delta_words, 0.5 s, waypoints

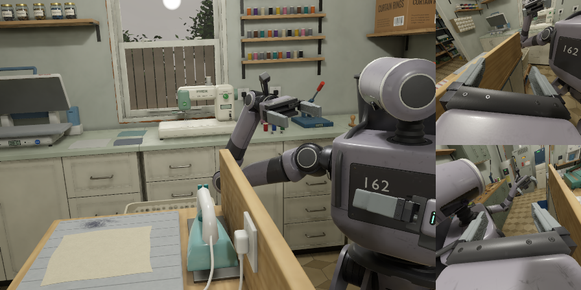R 204 168 942, 44 8 -90, -89 14 -42, 94. L 258 254 577, -55 7 83, 79 37 49, 94. Camera 490, -1 24 97, 100 4 0

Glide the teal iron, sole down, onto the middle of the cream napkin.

R up 20 L up 19
